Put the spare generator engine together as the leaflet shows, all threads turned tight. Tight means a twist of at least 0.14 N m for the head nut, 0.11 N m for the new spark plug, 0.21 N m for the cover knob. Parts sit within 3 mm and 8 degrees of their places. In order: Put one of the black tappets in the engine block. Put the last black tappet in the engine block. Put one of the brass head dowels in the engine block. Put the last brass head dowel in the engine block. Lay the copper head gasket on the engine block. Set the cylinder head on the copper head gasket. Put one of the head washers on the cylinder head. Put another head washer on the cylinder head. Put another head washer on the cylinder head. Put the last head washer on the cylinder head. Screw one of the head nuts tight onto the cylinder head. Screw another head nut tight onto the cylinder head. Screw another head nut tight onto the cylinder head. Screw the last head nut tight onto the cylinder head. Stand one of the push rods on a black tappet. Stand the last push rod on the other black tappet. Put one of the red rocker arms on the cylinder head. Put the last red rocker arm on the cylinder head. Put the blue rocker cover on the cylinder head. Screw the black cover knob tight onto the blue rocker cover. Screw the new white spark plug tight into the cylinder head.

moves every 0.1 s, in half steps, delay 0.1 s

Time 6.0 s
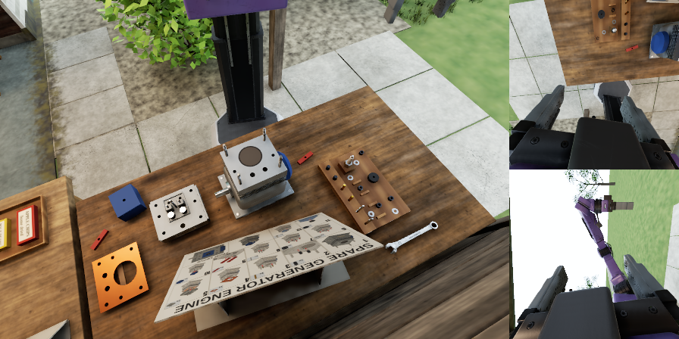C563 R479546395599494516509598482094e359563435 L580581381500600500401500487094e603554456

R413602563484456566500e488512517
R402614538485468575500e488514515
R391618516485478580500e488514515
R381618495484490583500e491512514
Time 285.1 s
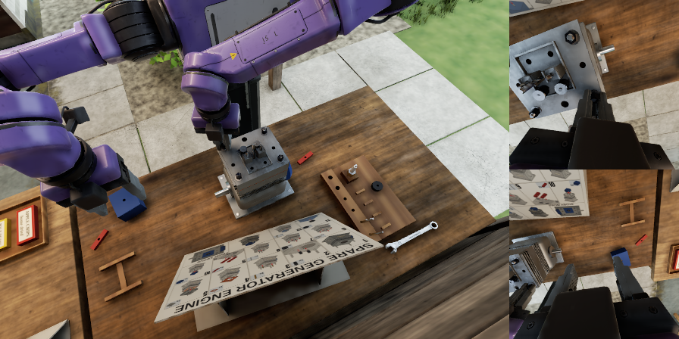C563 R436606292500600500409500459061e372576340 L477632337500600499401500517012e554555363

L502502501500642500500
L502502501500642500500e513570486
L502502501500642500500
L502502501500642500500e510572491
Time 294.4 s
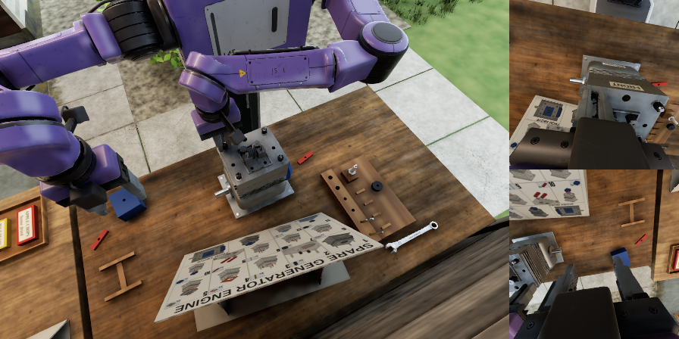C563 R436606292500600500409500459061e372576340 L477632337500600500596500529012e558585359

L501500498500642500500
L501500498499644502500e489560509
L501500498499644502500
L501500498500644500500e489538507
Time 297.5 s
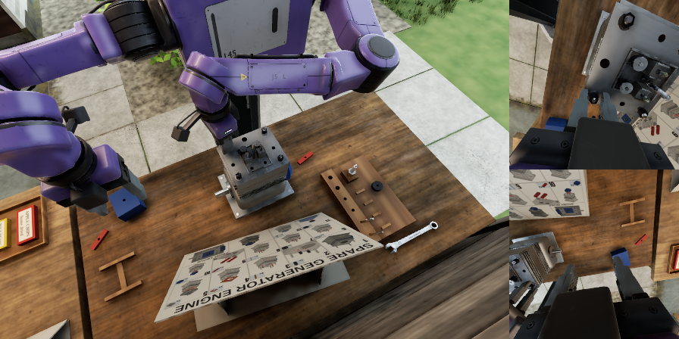C563 R436606292500600500409500459061e372576340 L477632337500600499564499424022e557590359

L502498501500358500500e509444499
L502498501499358502500
L500498500499356502500e501438503
L500500500499356502500
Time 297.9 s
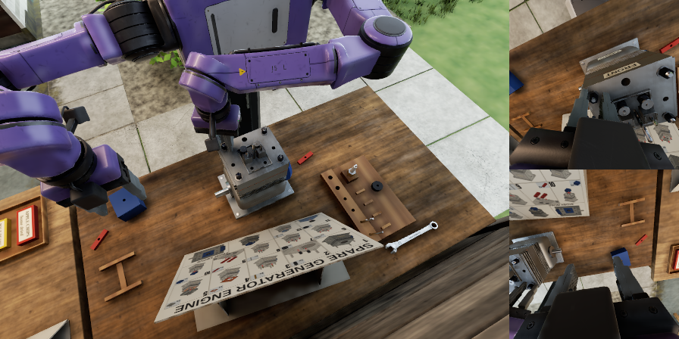C563 R436606292500600500409500459061e372576340 L477632337500600499600500496022e558580359

L500500500502356501500e498442506
L500500500502358501500
L499500502502358501500e490440509
L499500502500358500500
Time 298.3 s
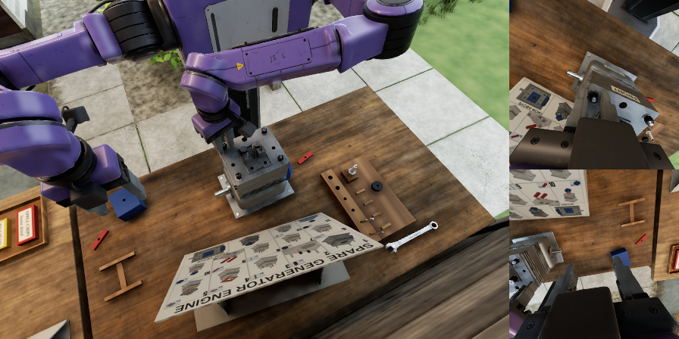C563 R436606292500600500409500459061e372576340 L477632337500600500569500572022e558570359

L500498500500356500500e485440514
L500498500500356500500
L502500501500356500500e481440519
L502500501500358500500
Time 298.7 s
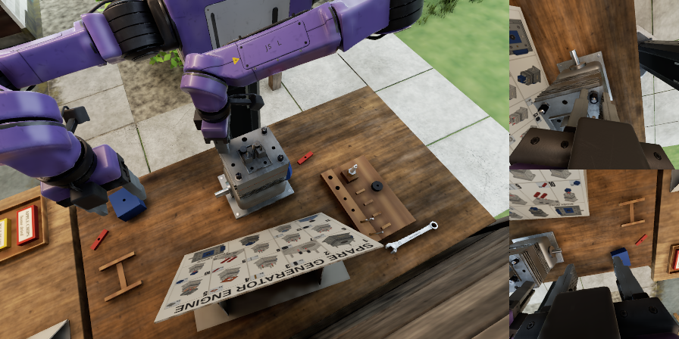C563 R436606292500600500409500459061e372576340 L477632337500600500493500600022e555559362

L502500501500358500500e473440524
L500498500499358502500
L500498500499358502500e467444529
L500500500499358502500
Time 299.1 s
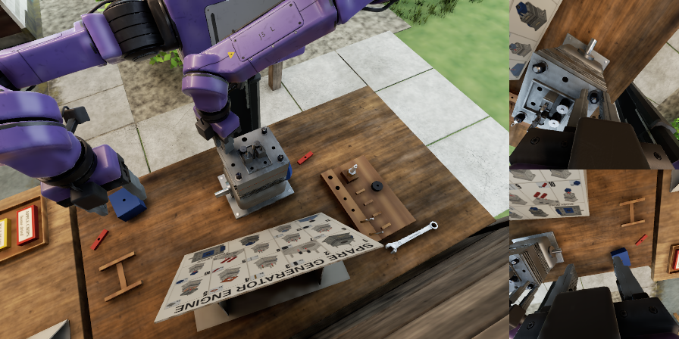C563 R436606292500600500409500459061e372576340 L477632337500600500421500561022e550548366

L500500500502356501500e460450531
L500500500502356501500e469464523
L500498500500356500500e485482512
L500500500500358500500e497494503
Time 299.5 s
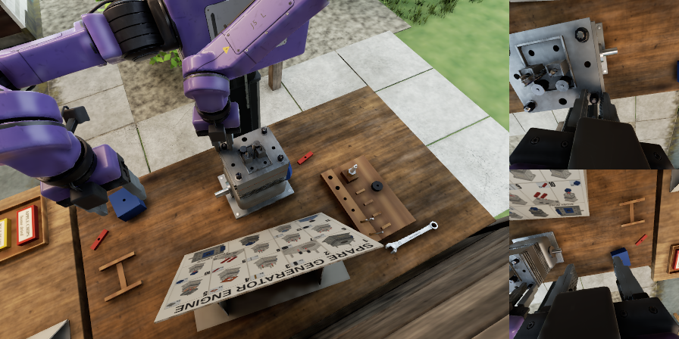C563 R436606292500600500409500459061e372576340 L477632337500600500402500482022e544539371

L502500501500382500500e502500501
L502500501500426500500
hold
hold
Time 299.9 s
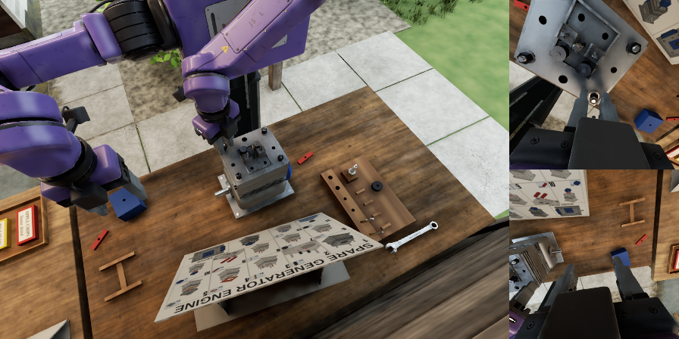C563 R436606292500600500409500459061e372576340 L477632337500600500437500423022e543538372

L500500500
hold
L500500500500502500478
hold
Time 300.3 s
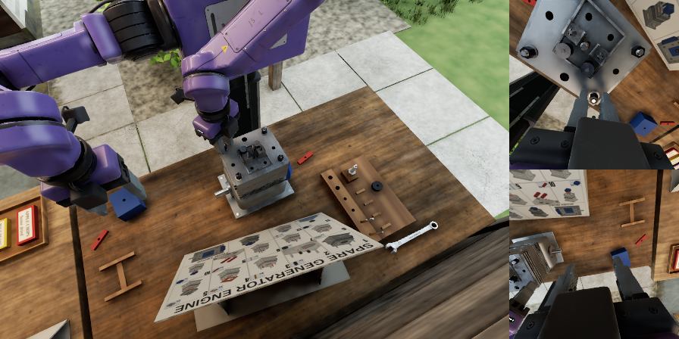C563 R436606292500600500409500459061e372576340 L477632337500600500440500420022e543538372

L500500500
hold
L500500500500506500500
L500500500500546500500
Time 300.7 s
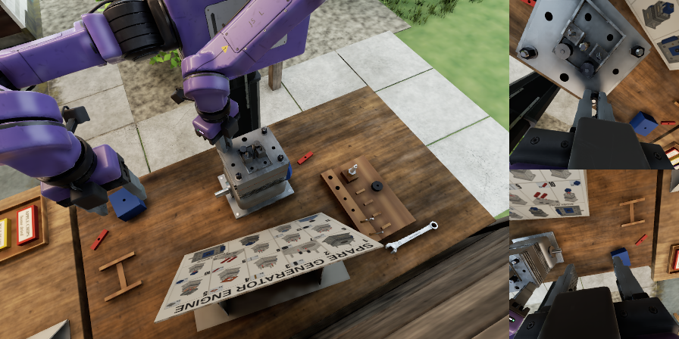C563 R436606292500600500409500459061e372576340 L477632337500600500439500421012e543538372

L500500500500592500500e534536476
L500500500500626500500
L500500500500638500500e546560465
L500500500500642500500
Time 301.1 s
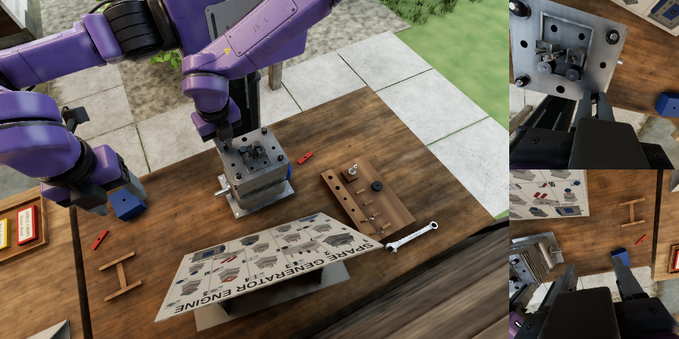C563 R436606292500600500409500459061e372576340 L477632337500600499408500461012e547543369

L500500500500642500500e538566471
L502500501502644501500
L502500501502644501500e529568476
L502500501500644500500e524568479
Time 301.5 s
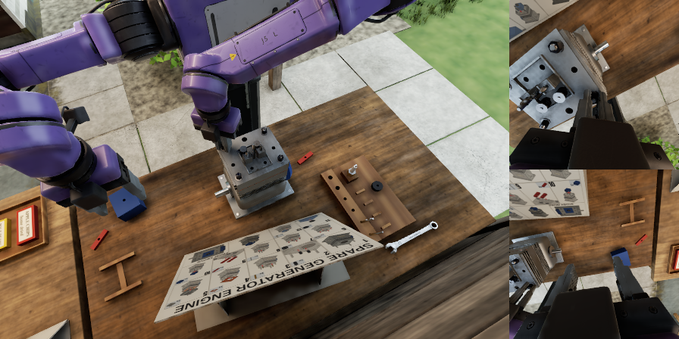C563 R436606292500600500409500459061e372576340 L477632337500600499409500542012e553553364

L502500501500642500500
L502500501500642500500e518568485
L502500501500642500500
L502500501500642500500e512570489
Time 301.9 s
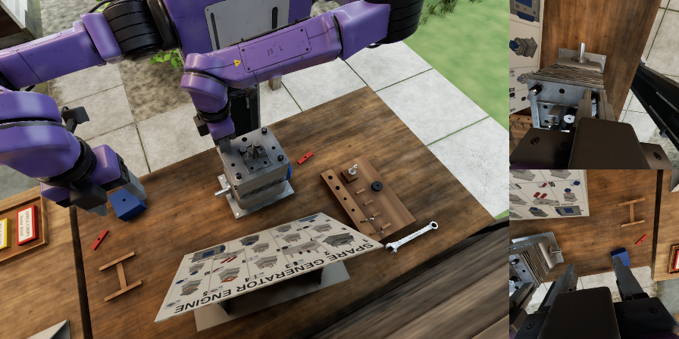C563 R436606292500600500409500459061e372576340 L477632337500600500471500596012e557564360

L502500501500642500500
L502500501500644500500e506568494
Re500502500 L503500499500644500500
L503500499500644500500
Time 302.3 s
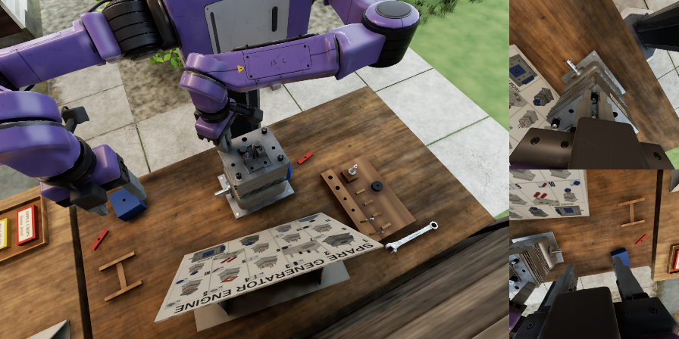C563 R436606292500600500409500459061e372576340 L477632337500600500551500586012e558575359

L503500499498642499500e494562500
L503500499498642499500
L503500499498642499500e492560504
L501500498500644500500
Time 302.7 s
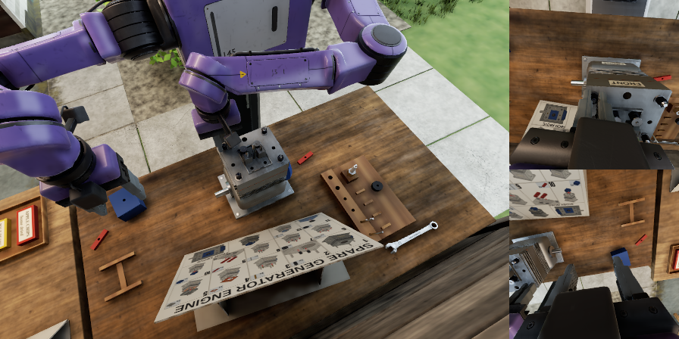C563 R436606292500600500409500459061e372576340 L477632337500600500598500520012e558586359

L501500498500644500500e487560506
L501500498500644500500e484562509
L501500498499642502500e487550508
L501500498499642502500e489536507
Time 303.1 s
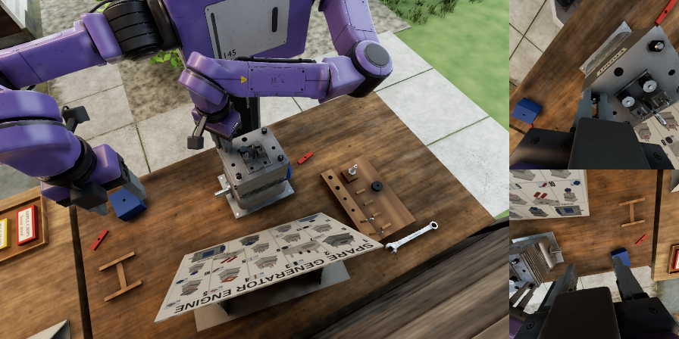C563 R436606292500600500409500459061e372576340 L477632337500600500580500440012e556596360

L501500498500644500500e495514502
L501500498500644500500e497508501
L500500500500644500500
L500500500500642500500
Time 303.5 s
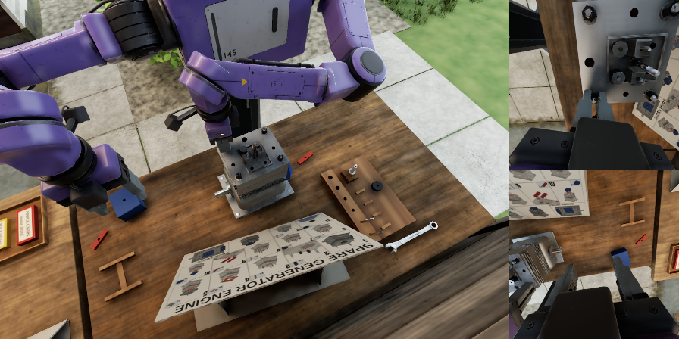C563 R436606292500600500409500459061e372576340 L477632337500600500509500400012e554600360

L500500500500636500500
L500500500500596500500
L500500500500552500500
hold
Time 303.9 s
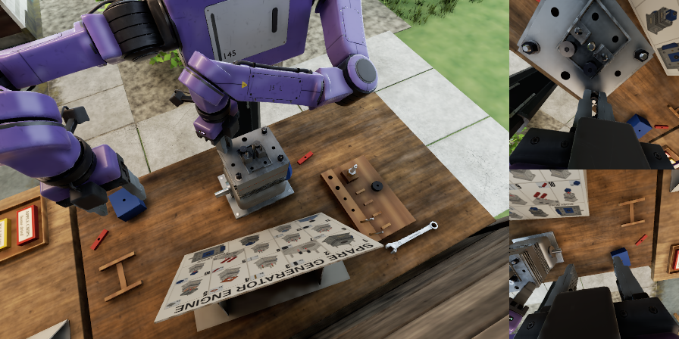C563 R436606292500600500409500459061e372576340 L477632337500600500442500418012e552605362

hold
hold
L500500500500500500510
hold
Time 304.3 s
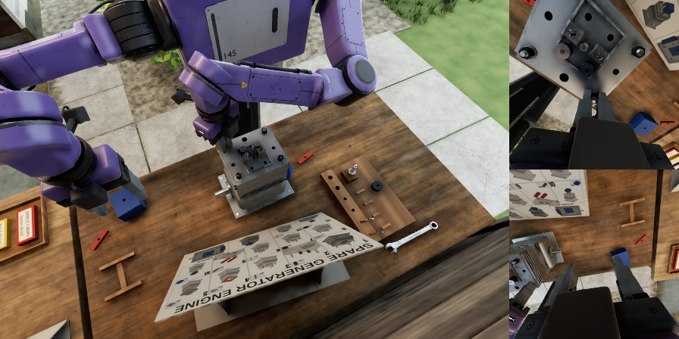C563 R436606292500600500409500459061e372576340 L477632337500600500439500421013e552606362

hold
hold
L499500502500492500500
L500500500500454500500e505488498
L500500500500408500500
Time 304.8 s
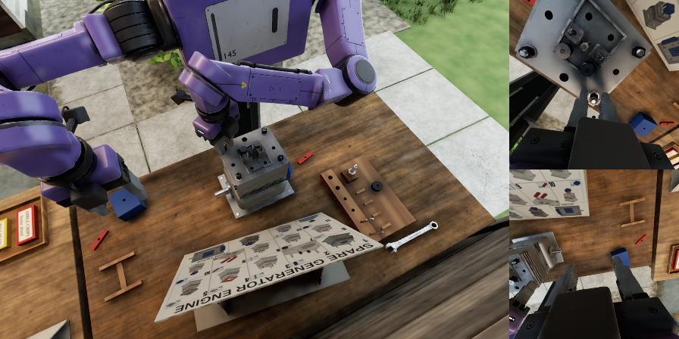C563 R436606292500600500409500459061e372576340 L477632337500600500441500419022e552605362

L500498500500374500500e518456489
L502500501499360502500
L502498501499358502500e520448490
L502500501499358502500
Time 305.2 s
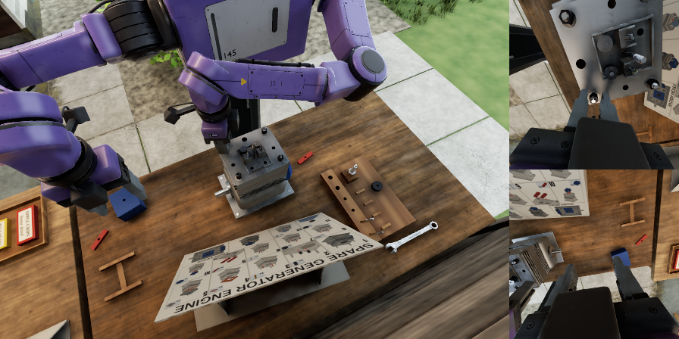C563 R436606292500600500409500459061e372576340 L477633337500600499507499400022e554599360

L500498500502358501500e515440493
L500500500502356501500e513438494
L500500500500356500500e506444496
L500500500500356500500
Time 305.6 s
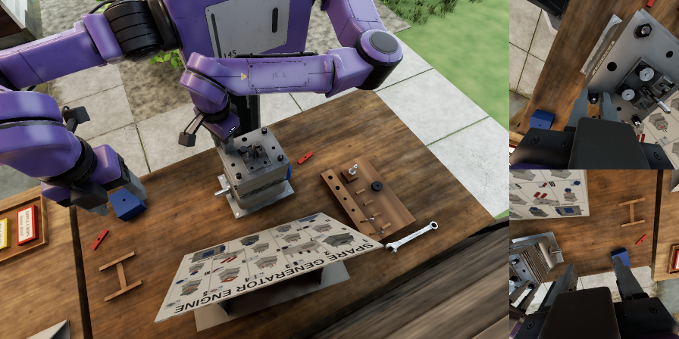C563 R436606292500600500409500459061e372577340 L477633337500600500579500439022e557589359

L500498500500358500500e506442500
L500498500499358502500
L500498500499358502500e503442503
L502500501500356500500
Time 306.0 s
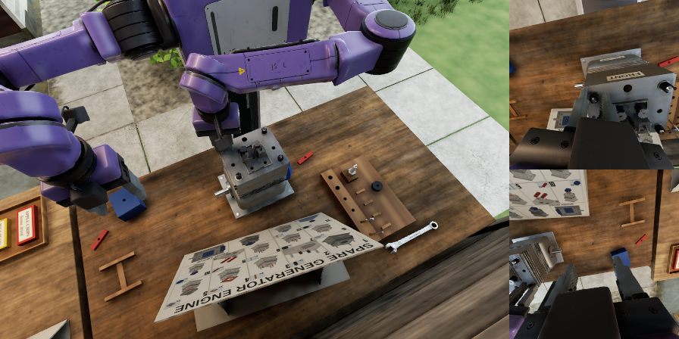C563 R436606292500600500409500459061e372576340 L477632337500600500598500517022e558579359

L501500503502356501500e496440507
L499500502502356501500
L499500502500358500500e488440511
L500498500500358500500
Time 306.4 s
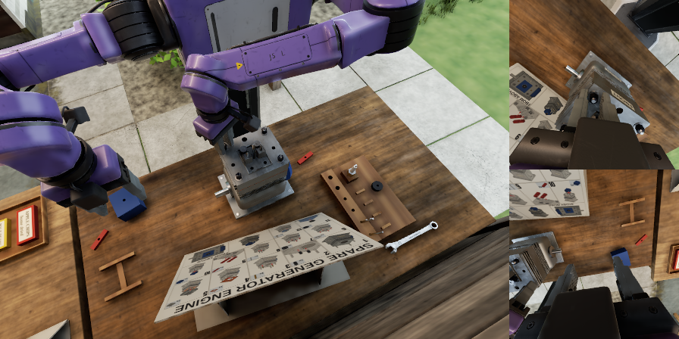C563 R436606292500600500409500459061e372576340 L477633337500600500553500585022e557568360

L500498500500358500500e482438515
L501498498500356500500
L500500500500356500500e476440519
L500500500500356500500
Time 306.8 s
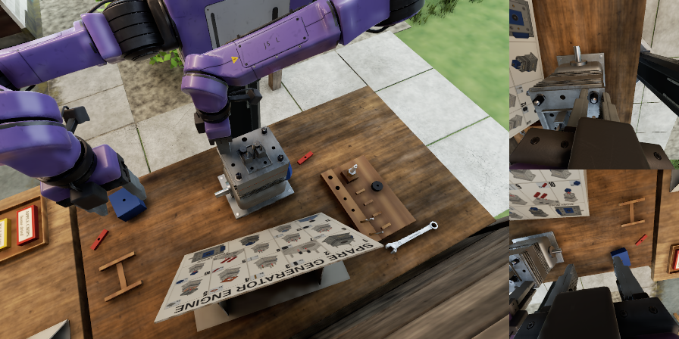C563 R436606292500600500409500459061e372576340 L477632337500600500472500596022e554557362

L500500500499358502500e473442524
L502498501499358502500
L502500501499358502500e464444530
L502500501502358501500
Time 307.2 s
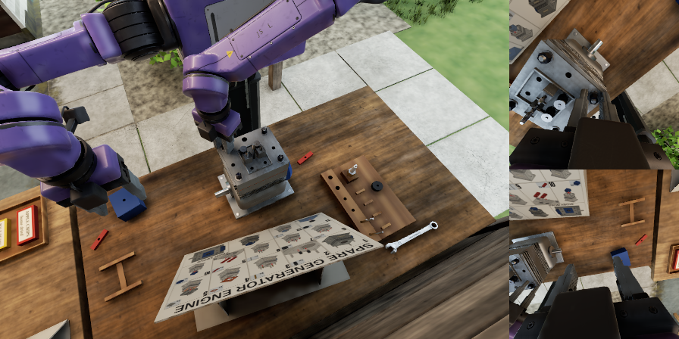C563 R436606292500600500409500459061e372576340 L477632337500600499410500544022e549546366

L500500500502356501500e465460528
L500498500500356500500e477476518
L500498500500356500500e491490508
L502500501500366500500e497496501
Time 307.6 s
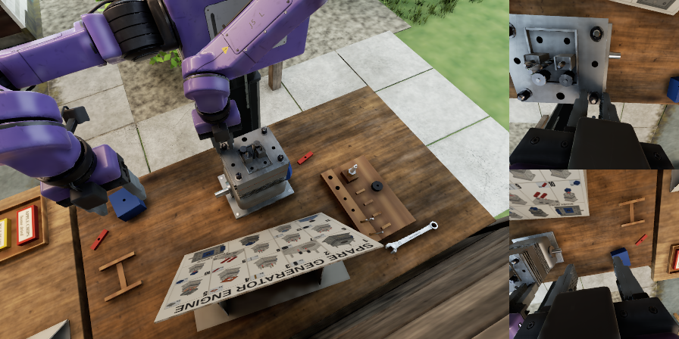C563 R436606292500600500409500459061e372576340 L477632337500600500407500462022e543539371

L502500501500404500500
Le502500501
hold
L500500500499496502500
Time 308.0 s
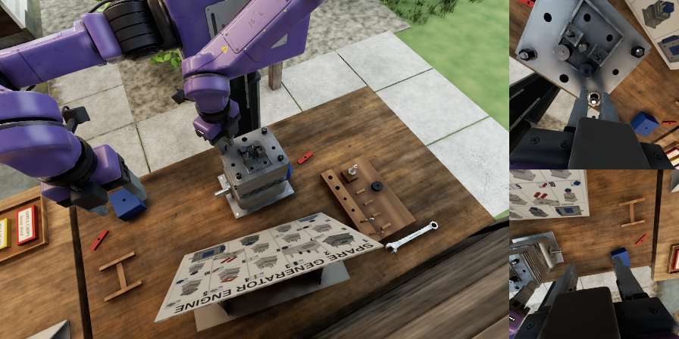C563 R436606292500600500409500459061e372576340 L477632337500600500439500421022e542538372

L500500500
hold
hold
L500500500500502500478
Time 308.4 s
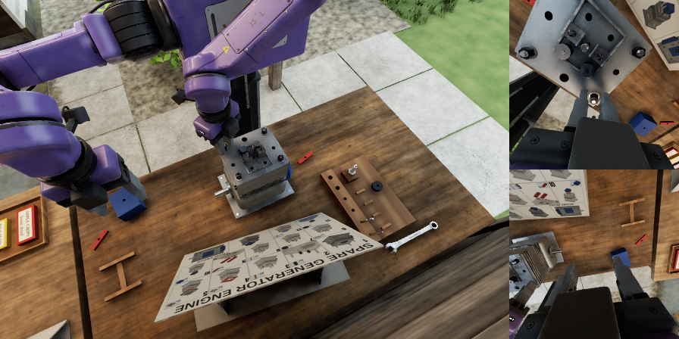C563 R436606292500600500409500459061e372576340 L477632337500600500440499420022e543538372

hold
L500500500
hold
L500500500500524500500
L500500500500568500500e521526482
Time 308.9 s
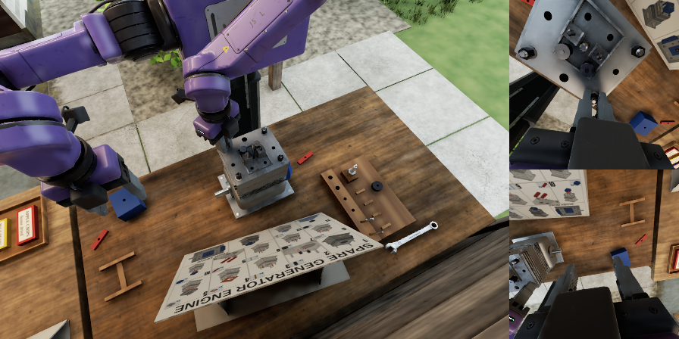C563 R436606292500600500409500459061e372576340 L477632337500600500439499421012e543538372

L500500500500610500500
L500500500500634500500e541556466
L500500500500642500500
L500500500500644500500e538566469
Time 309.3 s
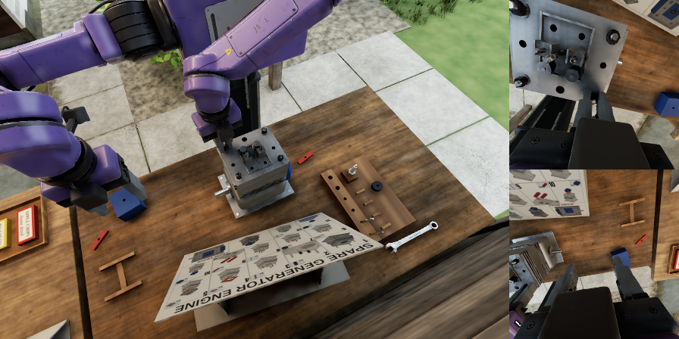C563 R436606292500600500409500459061e372576340 L477632337500600500408500461012e547544368

L502500501500644500500e533568471
L502500501500642500500
L502500501500642500500e522564478
L502500501500642500500e519564481
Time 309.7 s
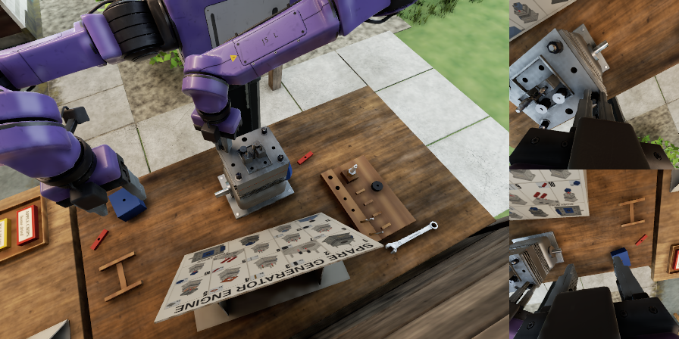C563 R436606292500600500409500459061e372576340 L477632337500600500409500542012e554555363

L502500501500644500500e518568483
L502500501500644500500e515566486
L502500501500642500500e510564489
L502500501498642499500e510566491
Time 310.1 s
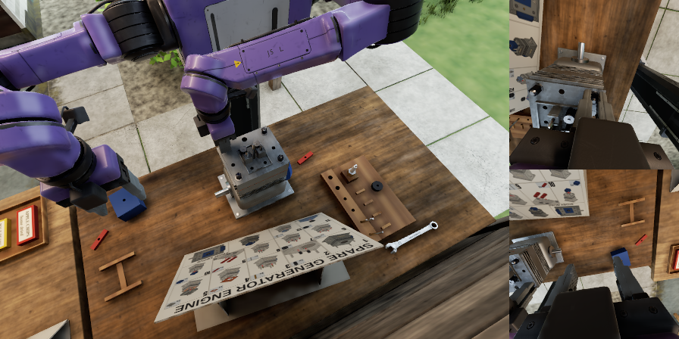C563 R436606292500600500409500459061e372576340 L477633337500600500471500596012e557566360

L502500501498642499500
L503500499498644499500e502562494
L503500499500644500500e502560494
L503500499500644500500e496566499
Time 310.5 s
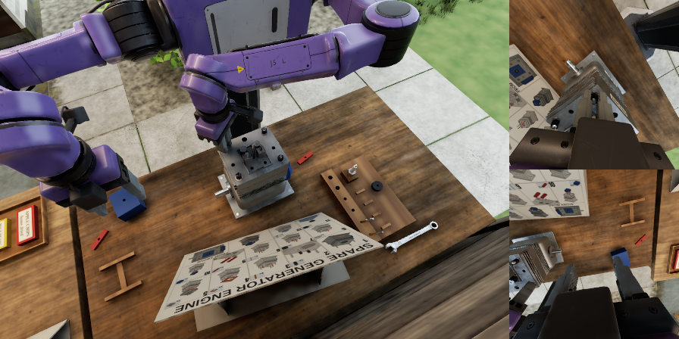C563 R436606292500600500409500459061e372576340 L477633337500600500551500586012e558576359

L503500499500642500500
L503500499500642500500e497560503
L501500498500642500500e494560504
L501500498499644502500
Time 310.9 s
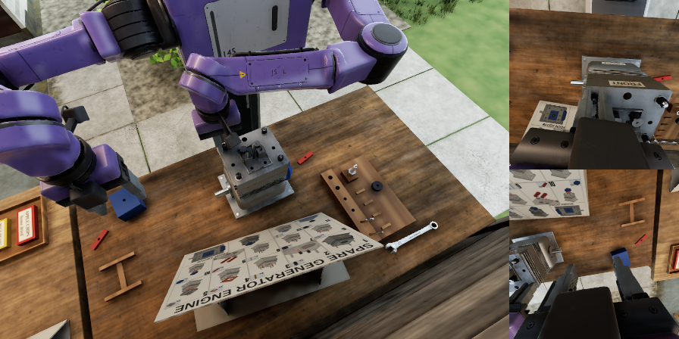C563 R436606292500600500409500459061e372576340 L477633337500600500598500520012e557586359

L501500498499644502500e487562508
L501500498499644502500e486560510
L501500498499642502500
L501500498499642502500e494524504
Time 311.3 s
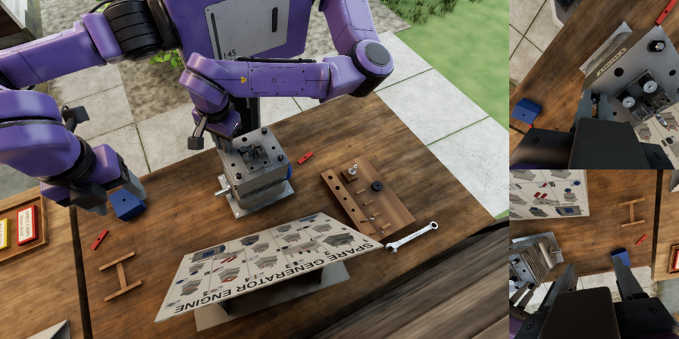C563 R436606292500600500409500459061e372576340 L477633337500600500580500440012e555596360

L501500498499644502500
L500500500500644500500
L500500500500644500500
L500500500500642500500e478552516
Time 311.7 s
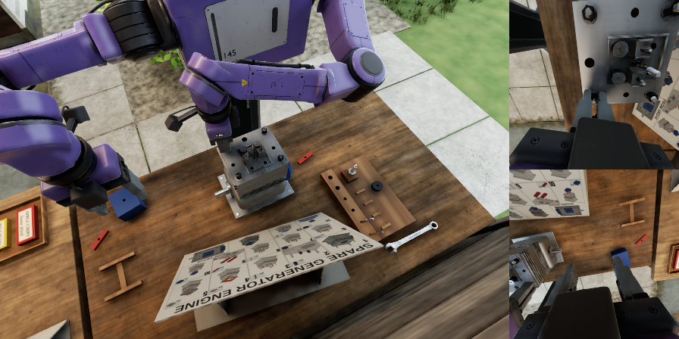C563 R436606292500600500409500459061e372576340 L477633337500600500509500400012e554601361

L500500500500618500500
L500500500500576500500
hold
hold
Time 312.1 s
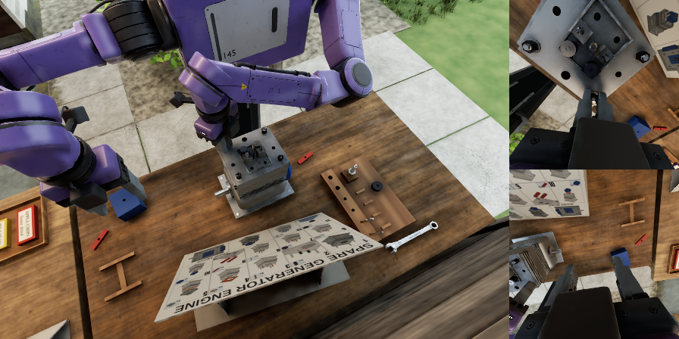C563 R436606292500600500409500459061e372576340 L477633337500600499444500417012e551608363

hold
hold
L500500500500504500510
hold
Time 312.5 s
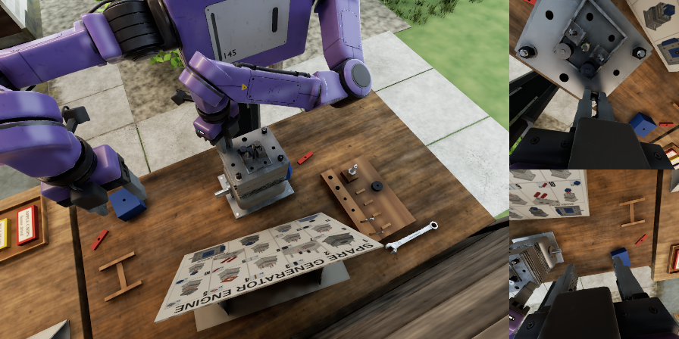C563 R436606292500600500409500459061e372576340 L477633337500600499441500420012e551608363

hold
hold
L499498502
L499486502
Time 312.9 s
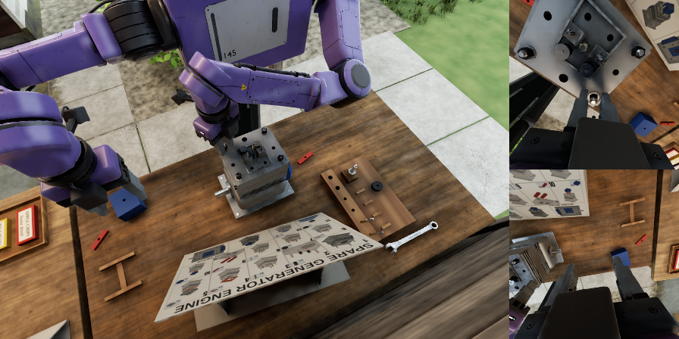C563 R436606292500600500409500459061e372576340 L477633337500600499439500421022e551609363

L502470501500496500500
L510446497501476503500
L520428492501450503500
L548420483502422505500
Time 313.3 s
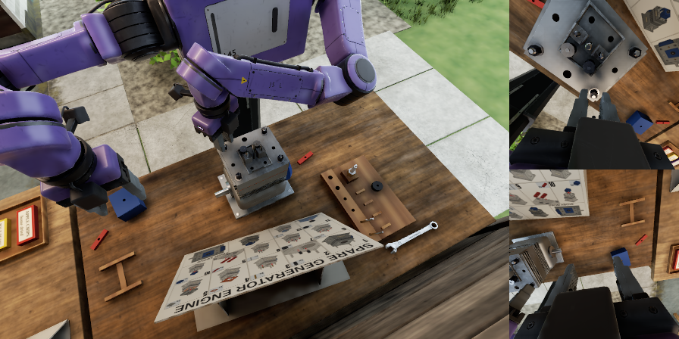C563 R436606292500600500409500459061e372576340 L477627337500600500445499417022e551604362

L575422473504404506500e579416497
L604440462504394508500
L619460456506392506500
L626486452506390506500
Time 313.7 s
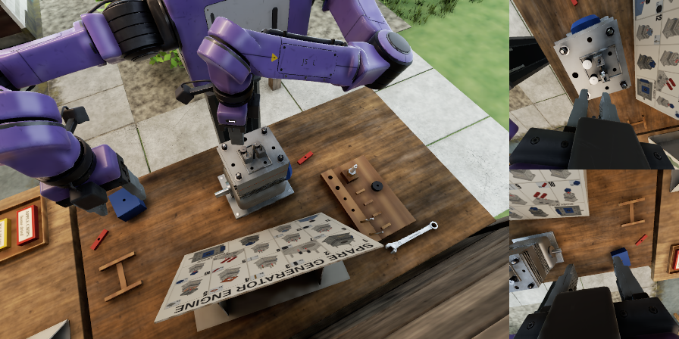C563 R436606292500600500409500459061e372576340 L490615332496600500497500400022e563590360

L626502452509390505496e600484543
L626518452509390505500
L624528454511392504500
L624540454511392504500e572504548
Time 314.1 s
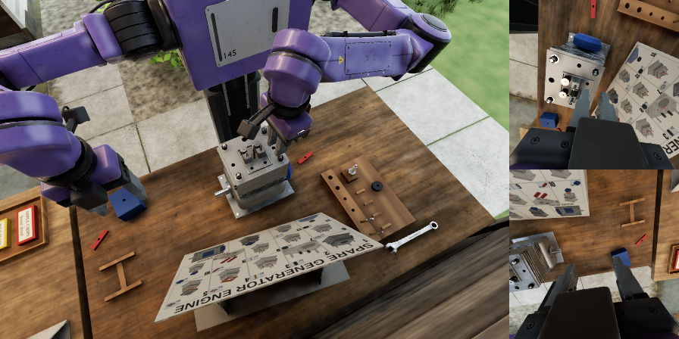C563 R436606292500600500409500459061e372576340 L511616324492600501558506418018e580586367

L621548455513392505500e559512543
L617556455513392505500e553516543
L615560455514392503500e543518540
L612566456516392503500e536516536
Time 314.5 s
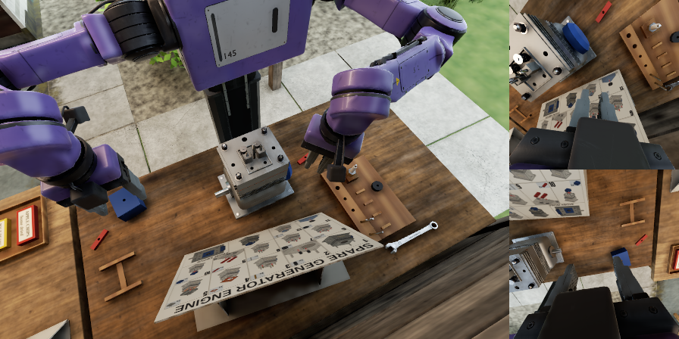C563 R436606292500600500409500459061e372577340 L531624316488599503594513470018e592588374

L609570459516392503500e529518531
L607576460518392502500e523518527
L604580462518392502500e516516520
L602584461519392500500e508518513
